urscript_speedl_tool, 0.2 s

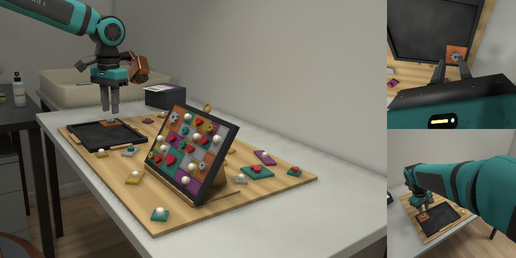R -239 283 1013, 0 100 1, -81 0 58, 30. Camera 354, 1 32 95, 100 -3 0

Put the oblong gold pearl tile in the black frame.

speedl(in_tool([0.108, -0.166, -0.068, 0.00, -0.15, 0.40]), a=5)
rq_move(185)
